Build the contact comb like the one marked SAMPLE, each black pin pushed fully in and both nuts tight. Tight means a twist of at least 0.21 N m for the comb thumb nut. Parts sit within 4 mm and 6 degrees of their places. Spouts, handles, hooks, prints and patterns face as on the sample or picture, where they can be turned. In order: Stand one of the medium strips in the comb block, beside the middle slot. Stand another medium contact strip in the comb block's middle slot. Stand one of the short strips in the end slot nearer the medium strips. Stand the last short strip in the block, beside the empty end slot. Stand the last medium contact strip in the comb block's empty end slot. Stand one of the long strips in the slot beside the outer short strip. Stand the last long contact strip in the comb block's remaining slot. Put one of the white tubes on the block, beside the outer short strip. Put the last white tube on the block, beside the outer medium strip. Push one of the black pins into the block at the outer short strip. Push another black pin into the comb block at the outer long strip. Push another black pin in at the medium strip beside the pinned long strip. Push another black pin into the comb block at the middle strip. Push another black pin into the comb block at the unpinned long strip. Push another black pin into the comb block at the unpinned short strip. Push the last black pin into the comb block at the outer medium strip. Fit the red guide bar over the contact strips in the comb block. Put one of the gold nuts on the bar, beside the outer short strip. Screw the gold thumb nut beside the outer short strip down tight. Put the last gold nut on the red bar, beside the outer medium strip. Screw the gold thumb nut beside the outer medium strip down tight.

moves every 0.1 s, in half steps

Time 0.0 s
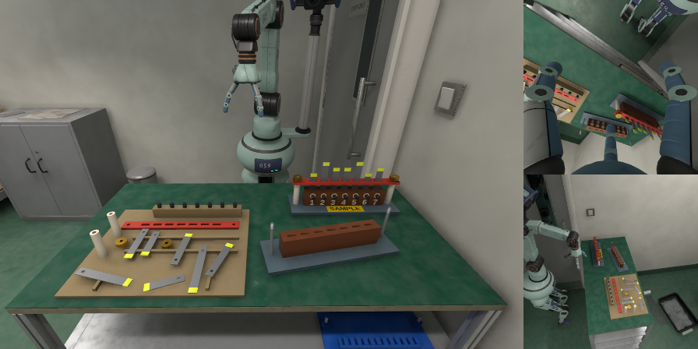C528 R485546471500600501600500506142t500418647i571541647m429541647e507468553

hold
R500492500
R500476498e500480502
R500460498498500500500e498460500
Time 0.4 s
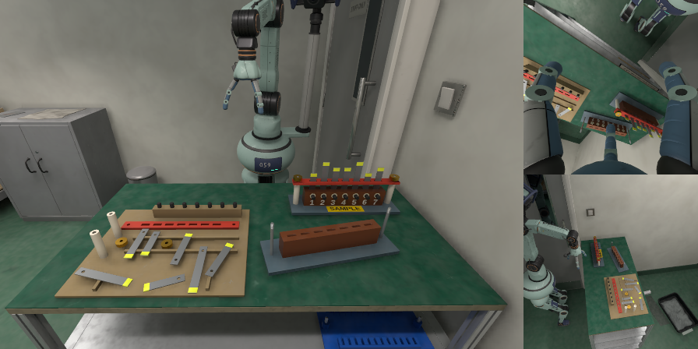C528 R485544471500600500600500506142t500418647i571541647m429541647e507467553

R501456494e498448500
R501468496e497450496
R500484502502500500500e497468496
R499500506
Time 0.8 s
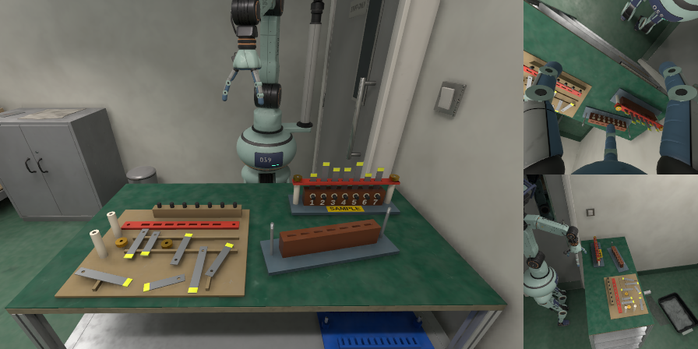C528 R485536470500600500600500506142t500418647i571541647m429541647e506457553

hold
R499498506500500500500
hold
hold
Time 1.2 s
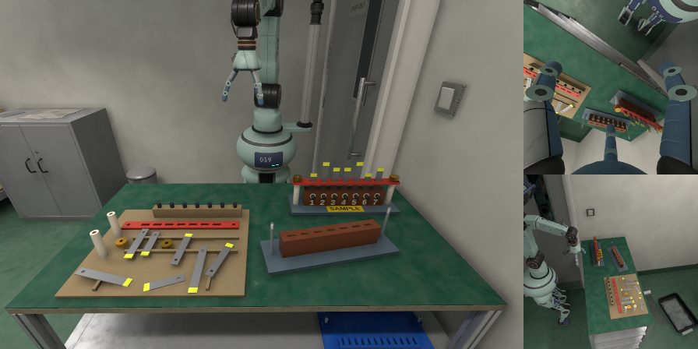C528 R485537471500600500600500506142t500418647i571541647m429541647e506457553

B501499500
B504496499
B508490499
B512485498
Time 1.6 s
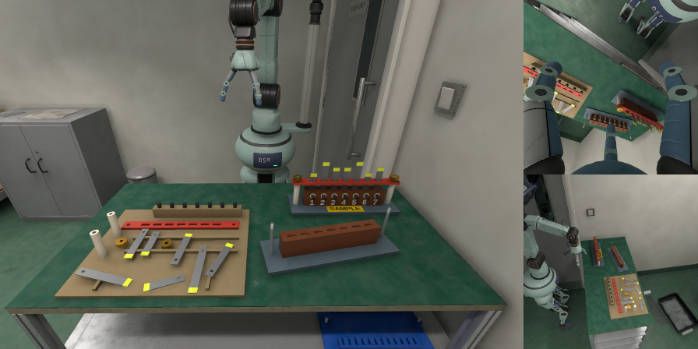C528 R483537469500600500600500506142t500418647i571541647m429541647e505457551

B517480497
B521475496
B523471496
B525468496
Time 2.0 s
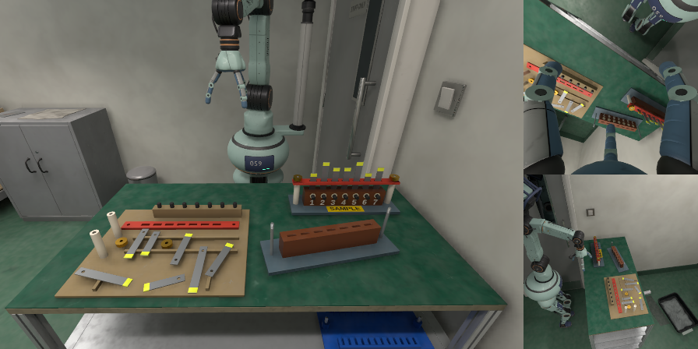C528 R470537459500600500600500504142t500418647i571541647m429541647e495457542

B527467496
B529465495
B529464495
B529464495
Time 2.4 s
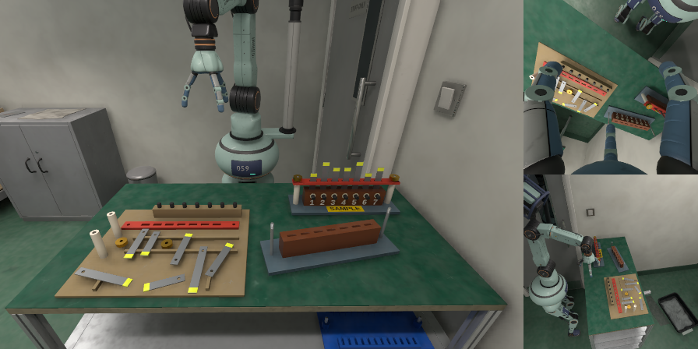C528 R456537447500600500600500503142t500418647i571541647m429541647e480457529

B529465495
B527467495
B525470496
B522474497
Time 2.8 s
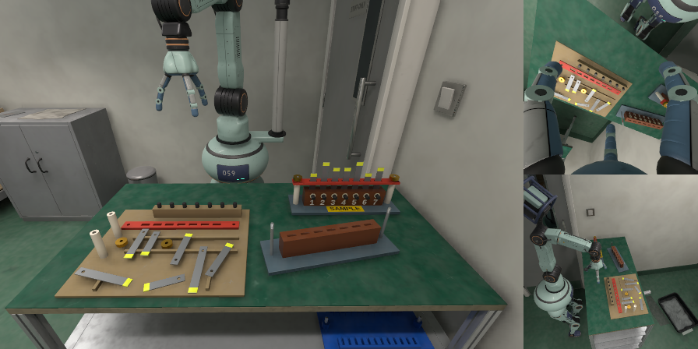C528 R440537435500600501600500502142t500418647i571541647m429541647e465457516

B519477497
B514482497
B511486498
B507492499
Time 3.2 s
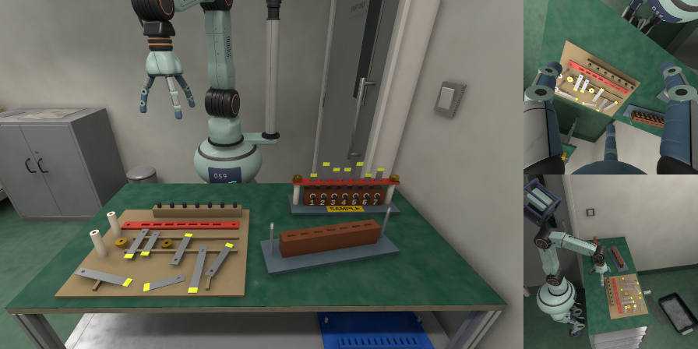C528 R431537428500600501600500501142t500418647i571541647m429541647e457457509

hold
hold
hold
hold
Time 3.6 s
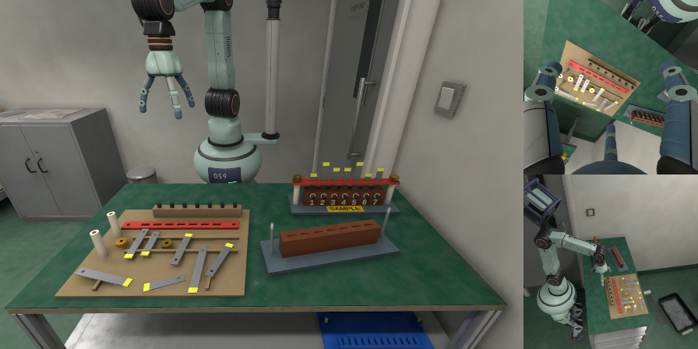C528 R431537428500600500600500501142t500418647i571541647m429541647e457457509

hold
hold
hold
R504502499t500501500i499500500m501500500
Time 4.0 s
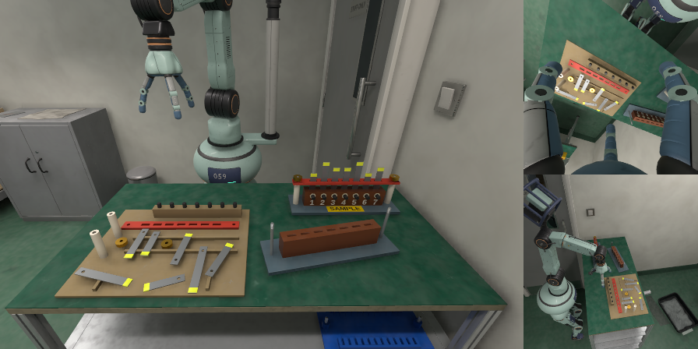C528 R431537428500600500600500501142t500418647i571541647m429541647e456457509

R514510489502502498500t500512500i490494500m510494500
R531522479505504495500
R551532467509504494500t500511499i491495499m509495499
R566540459509504494500t500507499i491495499m509495499
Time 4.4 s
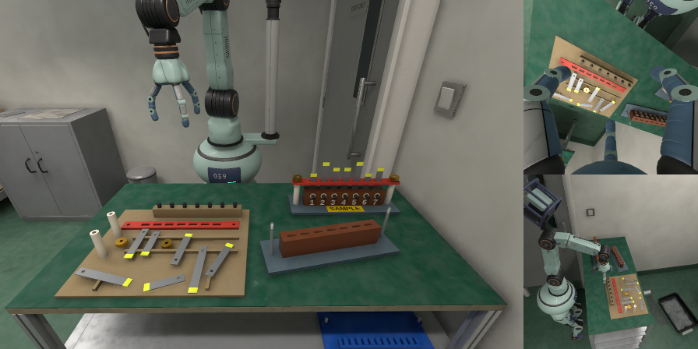C528 R439542423503600505600497498122t500431647i560534647m440534647e455457503

R575544453512506496500t500506500i490495500m510495500
R579544450512506496500t500505500i490494500m510494500
R579544450512508496500t500506500i489494500m511494500
R579544452510510498500t500507500i490494500m510494500
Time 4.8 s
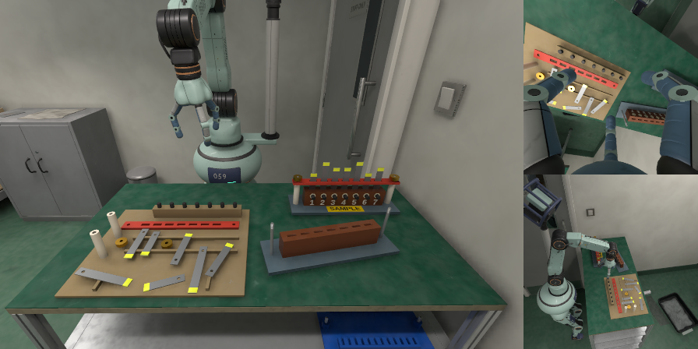C528 R457552412505599515600496492098t500439646i547528647m453528647e455460487

R581546452506512499500t500508500i490494500m510494500
R581546452504512499500t500508500i496497500m504497500
R581546452502512502500t500509500i496497500m504497500
R581546450500512502500t500509500i497498500m503498500
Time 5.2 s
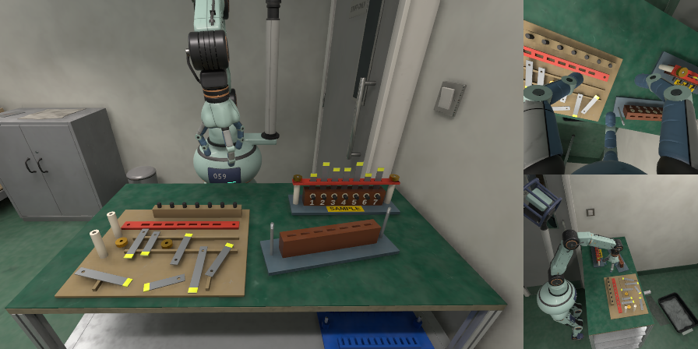C528 R474562402505598518599498483080t500449647i541523647m459523647e459467472

R577544453496510503500t500509500
R578544455494510503500t500504500i490495499m510495499
R579544452492510503500t500503500i499500500m501500500
R581546452492510503500
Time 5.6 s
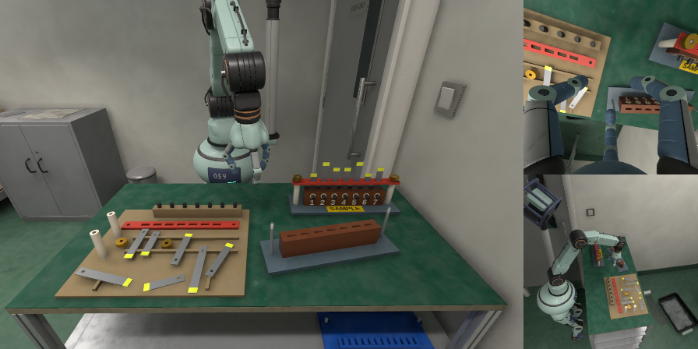C528 R492572391503599514597501476068t500455647i535520646m465520646e467474460

R579546452492512501500
R578548455494512501500
R578548455494512501500
R575550453492510501500
